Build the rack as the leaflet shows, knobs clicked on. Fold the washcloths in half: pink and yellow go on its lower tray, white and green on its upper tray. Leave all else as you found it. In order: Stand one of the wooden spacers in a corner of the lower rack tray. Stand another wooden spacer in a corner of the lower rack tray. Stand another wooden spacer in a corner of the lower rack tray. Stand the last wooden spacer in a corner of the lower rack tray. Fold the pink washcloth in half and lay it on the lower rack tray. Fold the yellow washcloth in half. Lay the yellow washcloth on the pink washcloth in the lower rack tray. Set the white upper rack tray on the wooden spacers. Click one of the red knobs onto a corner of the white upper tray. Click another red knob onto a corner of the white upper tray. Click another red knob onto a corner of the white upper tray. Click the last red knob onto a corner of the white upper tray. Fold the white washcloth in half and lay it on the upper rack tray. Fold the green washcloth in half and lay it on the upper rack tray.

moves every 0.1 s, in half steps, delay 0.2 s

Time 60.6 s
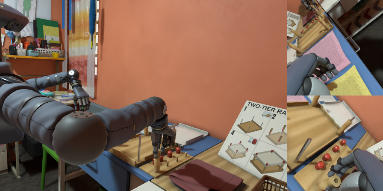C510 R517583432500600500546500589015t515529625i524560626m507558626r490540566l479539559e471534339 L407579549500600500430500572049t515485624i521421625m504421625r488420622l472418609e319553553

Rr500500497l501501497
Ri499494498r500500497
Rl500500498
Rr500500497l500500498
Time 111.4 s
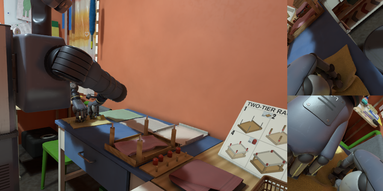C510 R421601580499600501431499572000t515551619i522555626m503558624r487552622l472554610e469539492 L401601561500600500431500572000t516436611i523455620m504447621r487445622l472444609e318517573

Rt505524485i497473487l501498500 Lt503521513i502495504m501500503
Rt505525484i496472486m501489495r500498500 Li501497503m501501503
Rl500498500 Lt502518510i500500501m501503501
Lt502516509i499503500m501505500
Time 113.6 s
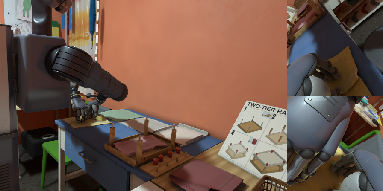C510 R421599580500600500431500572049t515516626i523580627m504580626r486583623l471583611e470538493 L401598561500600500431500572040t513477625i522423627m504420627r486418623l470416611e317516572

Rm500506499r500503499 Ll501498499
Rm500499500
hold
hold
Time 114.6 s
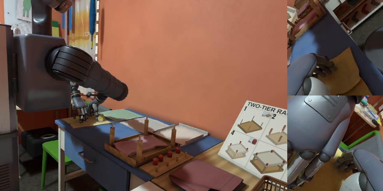C510 R421598581500600500431500572072t515503625i521590625m504591625r488590621l473592608e470538493 L402598561500600500431500572071t515496624i521410625m504410625r488410622l473409608e317515572

R493498506t500498500i500499500m500499500l500498500 L497498503t500501500i500501500m500501500r500501500
Rt500502500i500498500m500499500r500495500l500496500 Lt500496500i500503500m500502500r500501500l500502500
R500500500t501516498i500490499m500493499r500494500l500494500 L500500500t501484498i500511499m500508499l500501500
Rt500503500i500499500m500498500r500499500l500501500 Lt500499500i500501500m500501500
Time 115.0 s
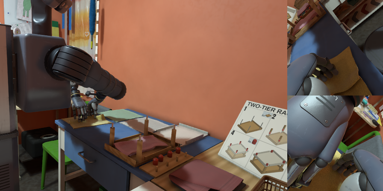C510 R420597582501600500431501572053t515513625i521580625m504582625r488580621l473582609e468537494 L401597562500600500431500572049t515485624i521421625m504419625r488421622l473419609e317515572

Rr500498500l500500499 Lt500502500m500499500
Rr500503500l500503500 Lm500498500
R500502500 L499502498
L499504498
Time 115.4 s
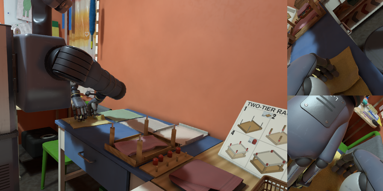C510 R420597582501600500431501572041t515520624i521575625m504577625r488577621l472579609e468537494 L401597562500600500431500572038t515479624i521427625m504424625r488421622l473420609e316515572

R499504498 L500506500
L500506500
R500504500 L500506500
L500506500
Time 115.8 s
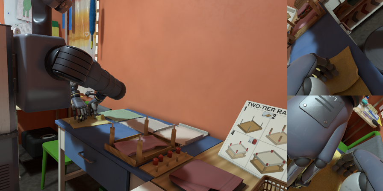C510 R419597582501600500431501572048t515515625i521578625m504578625r488579621l472581609e467537494 L401598562500600500431500572045t515483624i521423625m504423625r488421622l473420609e317515572

R500502500 L500506500
R500504500t500497500i500503500m500503500r500503500l500503500 L500504500t500504500i500496500m500497500r500498500l500497500
Rt500489500i500511500m500513500r500511500l501508500 L502504499t500512500i500488500m500488500r500489500l500492500
Rt500484500i500515500m500520500r500515500l501512498 L502504499t500520500i500480500m500481500r500482500l500486498
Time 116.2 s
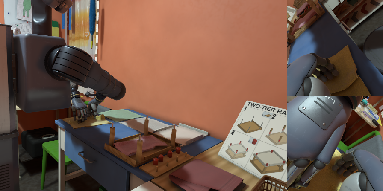C510 R419598582501600500431500572048t515515625i521578625m504578625r488579621l472581609e467537494 L401600562500600500431500572045t515483624i521423625m504423625r488421622l473420609e317516572

R499502498i500512500m500518500r500512500 L500506500m500484500r500484499l500489497
R499502498m500506500l500506498 Lt500510500m500489500r500491499l500492497
R502502499m500498500 L499504498i500496500m500492500l500495498
R502504499 Lt500503500l500498499
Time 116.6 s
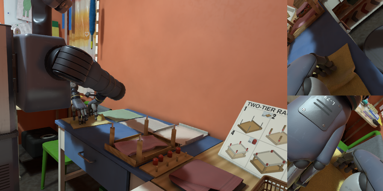C510 R419599582501600500431501572079t515501625i521592626m504597625r488593622l473591608e467537494 L401601562500600500431500572078t515500624i521405626m504407625r488405622l472407608e317516572

R500504500m500497500 Lm500493500l500499500
R500504500 Lm500493500
R500504500 Li499499499
Lm500494500
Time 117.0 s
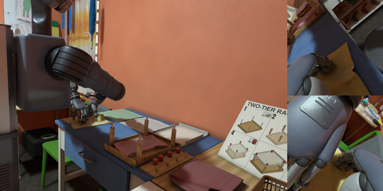C510 R419599582501600500431501572081t515499625i521594625m504595625r488595621l473595607e467538494 L401601562500600500431500572085t515503624i521402626m504404625r487402621l472403606e317516572

Lm500494500
Lt501502500
hold
R500494500 L502498499i500501500
R502486499t500496500i500505500m500504500r500504500l500503498 L500492500t500499500i500505501m500500501r500504500
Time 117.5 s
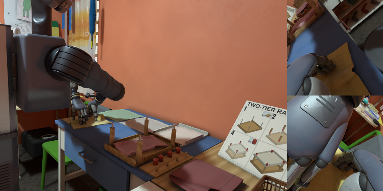C510 R419600582501600500431501572080t515499625i521594625m504594625r488595621l473596607e466538494 L401601562500600500431500572086t515504625i520402625m504403625r487402621l472402606e317516572

R505486497503500503500i500504500 L498488501498500501500t500496500i501507501m500504500r500505500l500502501
R509488494503500505500 L497486503498500499500m500504500r500505500
R512496491 L497492505498500499500t500496500m500504500l500502501
R510504491 L497500505t500497500m500505500l500503501
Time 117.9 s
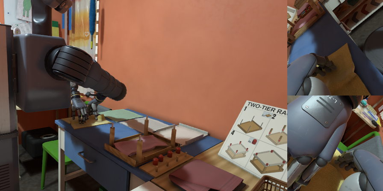C510 R420598582499600501431499572088t514495625i521598625m504598625r488598622l473598605e468538493 L401599562500600499431501572081t515502625i521407626m504403626r488406621l472403606e317516572

R505510497 L499506502t500487501i499506500m500504500r500503500l500505502
R502508499 L498508501t500499500i499500500m500502500r500501500l500501500
R499504498 Lt500492500i500504500m500503500l501500500
R499502498 Lt500505499i500497500m500501500r500499500l500499500
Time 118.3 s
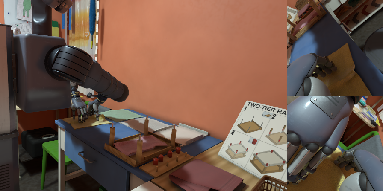C510 R422598580498600501431498572088t514495625i521598625m504598625r488598622l473598605e471539492 L400599563501600498431502572072t515496625i521410626m504408625r488408621l472407608e316515572

hold
hold
hold
R500502500 L500502500
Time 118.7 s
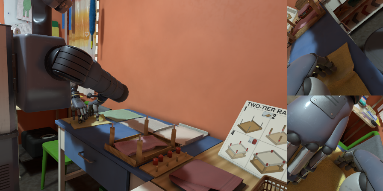C510 R422599580498600501431498572089t514495625i521599625m504598625r488598622l473598605e471539492 L400599563501600498431502572071t515495625i521410626m504409625r488409621l472406608e316516572

R500506500 L501506498
R500508500 L501508498
R500506500 L500506500
R502506499 L500506500
R502506499 L500508500
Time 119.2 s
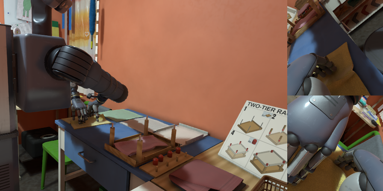C510 R421600580498600501431498572089t514495625i521599625m504599625r488598622l473598605e470540492 L400600563501600498431502572073t515498624i521409626m504409625r488409621l472407608e317516572

R500508500i500498500 L500508500m500499500
R500510500t501500500 Li500500499
R502508499500500500500
R502508499i501498501 Li501500499
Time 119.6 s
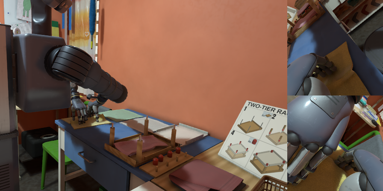C510 R421601580498600501431498572089t514495625i521599625m504599625r488598622l473598605e470540492 L400601563501600499431502572074t515498624i521409626m504409625r488409621l472407608e317516572

Rt502501500
Rt501503500i501494501m500496500r500496500l500491504 Lt500496500i500505500m500503500r500504500l500503501
Rt501505500i500495500m500495500r500495500l500483504 Lt500494500i500508501m500505500r500505500l500505501
Rt501506500m500495500r500495500 Lr500505500l500505501
R502508499t501507501i500495500m500495500r500495500 Lt500493500i500507500r500505500l500503500
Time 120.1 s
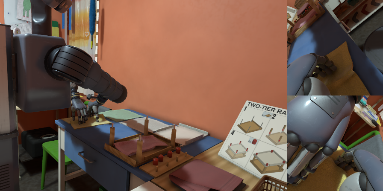C510 R421601580498600502431498572089t514494624i521598625m504599625r488598622l473598605e469540492 L400601563501600499431501572074t515498624i521409625m504409625r488409621l472407608e317516572

R502508499t501509501i500494500m500495500r500495500l500494500 L499508502t500498500i500505500m500505500r500505500l500500499
Rt501504501i500493500m500495500r500495500l500494500 Li500505500r500505500l499498499
Ri500493500m500495500r500495500l500494500 Li500505500m500501500r500505500l499497498
Ri500493501m500495501r500495500l500494500 Li500505500r500505500l499496498
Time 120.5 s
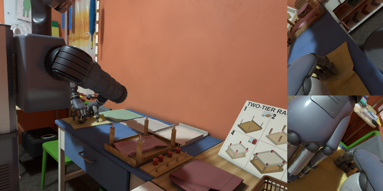C510 R421601580498600502431498572084t514495624i521594625m504594625r488591621l473581609e469540492 L400601563501600499431502572069t515498624i521416625m504411625r488416621l474417611e317516572

R502510499t501503501i500492501m500495501r500495500l500494500 Li500505500r500505500l499494498
Rm500495500r500495500l500494500 Li500505500r500505500l499492498
Rt501503501i500495500r500495500l500495500 Li500505500r500505500
R504510499m500495500r500495500l500495500 Lr500505500
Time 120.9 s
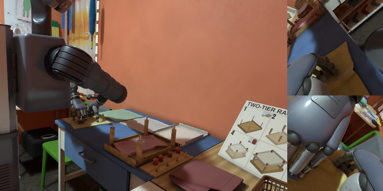C510 R421601580498600502431498572081t514495624i521589625m504591626r488584621l472572609e469540492 L400601563501600498431502572068t515498624i521417625m504411625r488422621l473417611e317516572

Rt501502501i500495500m500495500r500495500l500495500 Lt500490501i500503500m500502500r500494500
Ri500495500m500495500r500495500l500495500 Lt501473499i500512499m500506500r500493500
R504508499t501501500i500495500m500495500r500495500l500495500 Lt502458493i499520497m500511499l500501500
Ri500495500m500495500r500495500l500495500 Lt503453489i499523495m500513498r500499500l500502501
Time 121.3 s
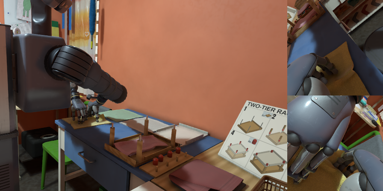C510 R421601580498600502431498572078t514495624i521587625m504588625r488578622l472566609e469540492 L400601563501600498431502572068t515498624i521418625m504411625r488426622l472410609e317516572

Rt501501500i500495500m500495500r500495500l500495500 Lt504459487i500521495m500515498r500507500
R504510499i500495500m500495500r500495500l500495500 Lt503478491i500519495m500516498r500512500l500502501
Ri500495500m500495500r500495500l500495500 Lt502484493i500519495m500515498r500512500l500501500
R504508499i500495500m500495500r500495500l501495500 L496508501t502483492i499520494m500512498r500510500
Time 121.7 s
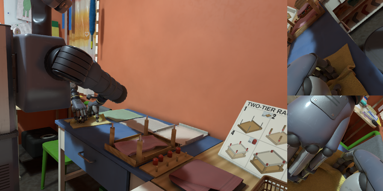C510 R421601581498600502431498572075t514494624i521584625m504585625r488572622l472559609e469540492 L400601563501600498431502572013t517457618i520435623m505422624r488422622l472412609e317516572

Ri500495500m500495500r500495500l501495500 Lt502480491i499522493m500509499r500508500l500499500
R506510498i500495500m500495500r500495500l500495500 Lt502480490i499522493m500508499
Ri500495500m500495500r500495500l500496500 Lt503478489i500523492m500509498r500506500
Ri500495500m500494500r500495500 Lt503477488i500524491r500505499
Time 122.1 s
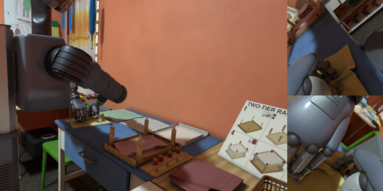C510 R421601581498600502431497572072t514494624i521581625m504581626r488566622l472553609e469540492 L400601563501600498431502572006t517457619i520437624m504434623r488435622l473415610e317516572

Ri500495500r500495500 L497508503i500525491m500509497r500505499
Ri500495500m500494500r500495500 Lt503476487
Ri500495500m500494500r500495500 Li498526490m500509497r500504500
Ri500495500m500494500r500495500 Lt501474486r500504500
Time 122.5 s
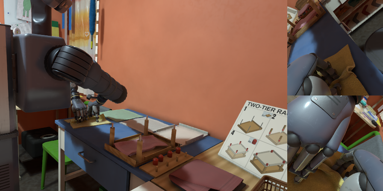C510 R421601581498600502431497572069t514494624i521579625m504578626r488560622l472549609e469540492 L401601563502600498431502572004t517457620i521438625m504437624r487439622l472413610e317516572

Ri500494500m500496499r500494500 L494510500t501474486m501509497r500504500
Ri500494500m500499499r500494500 Lt502473486i494525490r500504499
Ri500494500r500494500 L496510501i494526489m501509496r500504499
Ri500493500r500495499 Lt503473485m500510496r500504499
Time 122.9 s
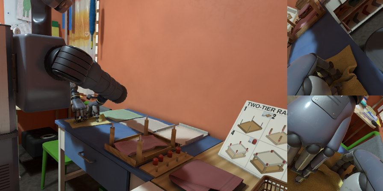C510 R421601581498600502431497572067t514494624i521576626m504575626r488555622l472549609e469540492 L401601563501600498431502572003t518457620i526440626m504439624r487441623l472413610e317516572

Rt502516502i499491498m500496499r500518499l499514501 L499510504t504472484i498527488r501504499
Rt502534501i499483496m500491498r500519499l500521500 L497508505
Rt503550496i499476493m500487497r500516500l501518500
Rt503547494m500490497r500504500l501508499 Li497528488r500503499
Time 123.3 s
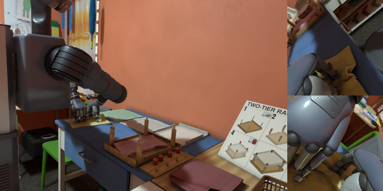C510 R421601581498600502431497572064t514495624i521574626m504574625r487552622l472552609e469540492 L400600562501600498431502572002t516457621i522440626m504439624r487443622l472413610e317516572

R495508505t503542492i500489496m500492498r500498500l500499500
R493508506t504539484i499482495m501482497r500490500l500490500
Rt504532486r500483500l500483500 Lt504471484m501510496
R497504503i498478493m500486498r500484500l500485500
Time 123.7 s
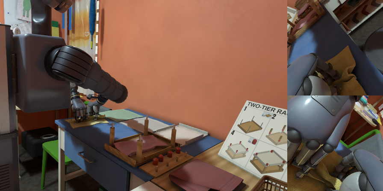C510 R422601580499600501431499572016t515526624i521553620m504561622r487567621l472568609e470540492 L400600562501600498431502572002t516457621i522440627m504440624r488445622l472413610e317516572

Rt504527487i498476491m500488497r500489500l501489499 Lr500502500
Rt504530486i497475490m500487496 Li497529487
Rt504532485i497474488m501486496 Lt504471483m500511495r500503500
Rt504535483
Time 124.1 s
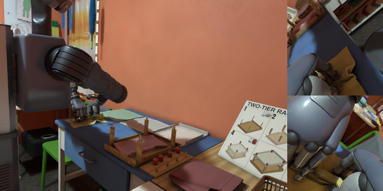C510 R421601581498600502431498572004t515532622i521551624m504550623r487550622l472552610e470540492 L400600563501600498431502572002t516457621i522440627m505440625r487445622l472413610e317516572

Rt504537482i497476487
Rt505539482m501489494 Lr500502499
Rm502490494
Lt504470483
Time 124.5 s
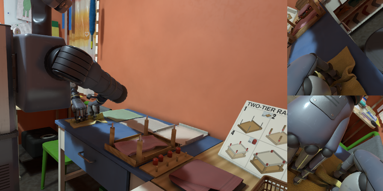C510 R421600581498600502431497572003t515530623i521548625m504546625r487547622l473549609e469540492 L400600563501600498431503572002t517457621i523440627m504440625r487446623l472413610e317516572

Rt505539481
R505510497 L497506503
R505506497 L497504503
R505500497 L499498502
R505494497 L498492501
R504484499 L498482501
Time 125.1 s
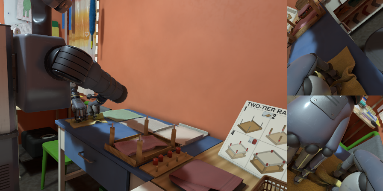C510 R421600581498600502431497572002t515530623i521549625m504546625r487547622l473549609e470540492 L400600563501600498431502572002t517457621i523440627m504440625r487447622l472413610e317516572

R502474499 L500472500
R499466498 L501466498
R499460498 L503462497
R501456498 L501458498i496529487
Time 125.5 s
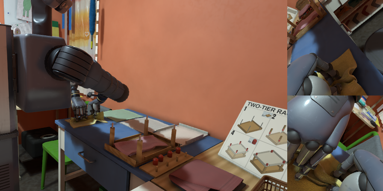C510 R422597580498600501431498572002t515531623i521549625m504546625r487547622l473549609e472539492 L400597563501600498431502572002t517457621i523440627m504440625r487447622l472413610e316515571

R503456497 L501454498
R504454499 L501454498
R501454498e513472503 L503454497m500511495r500502499
R503452495e519462503 L505454495
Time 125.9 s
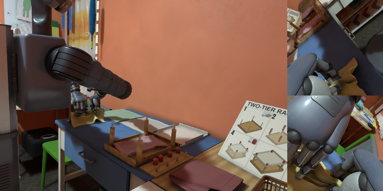C510 R422589580498600501431498572001t515531623i521549625m504546625r487547622l473549609e475535492 L400588563501600498431502572002t517457622i523440627m504440625r487447622l472413610e313512570

R507454494e523458500 L508456492
R510456491e522462498 L510456489t504469482m501511495
R513458486 L513458488
R516460483 L517460485
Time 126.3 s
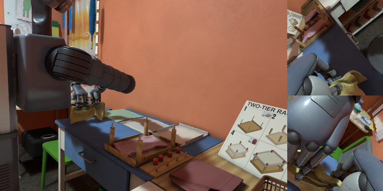C510 R423578579498600502431498572001t515531623i521549625m504546625r487547622l473549609e479527492 L401578562501600498431502572002t517457622i523440627m504440625r487447622l472413610e312510569

R518460483 L520462480
R520462482 L520462480
R522464480e528474487 L522464480i496529487
R523466477e533458483 L524466479
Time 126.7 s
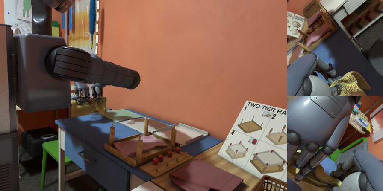C510 R426568576498600502431498572001t515531623i521549625m504546625r487547622l473549609e484522490 L405568558501600498431502572002t517457622i523440627m505440625r487447622l472413610e313510570

R524464479e529462484 L524466479
R522464480e525476483 L523464477m500511495
R522464480e523480484 L521464478
R522466480 L520466480i497530486
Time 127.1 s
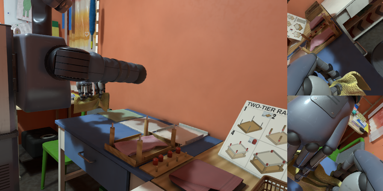C510 R431560571498600502431498572001t515531623i521549625m504546625r487547622l473549609e491514487 L410560554501600498431502572002t517457622i522440627m505440625r487447622l472413610e317510572

R518470483 L518470483r500502500
R517474485 L517476485
R513480486 L513480488m501511495
R508486492 L508486492
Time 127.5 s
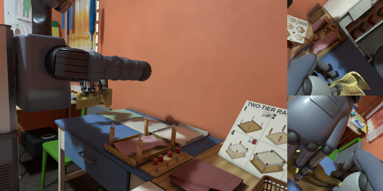C510 R435553568498600502431497572001t515531623i521549625m504546625r487547622l473549609e496511483 L414553550501600498431502572002t516457622i521440627m504441625r487448622l472413610e321510575

R503492495 L505492495
R501496498 L503496497
R502498499
hold
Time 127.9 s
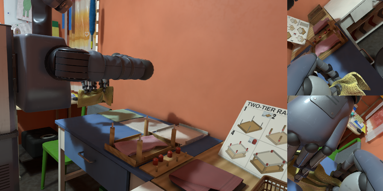C510 R438549565498600502431498572001t515531623i521549625m504546625r487547622l473549609e498509481 L416549548501600498431502572001t516457622i521440627m504441625r487448622l472413610e324510577

hold
hold
hold
hold
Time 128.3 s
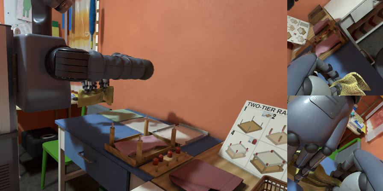C510 R438549565498600501431498572001t515531623i521549625m504546625r487547622l473549609e498509481 L417549547501600498431502572001t516457622i521440627m504441625r487448622l472413610e324510577

hold
hold
hold
R503502495 L503502495
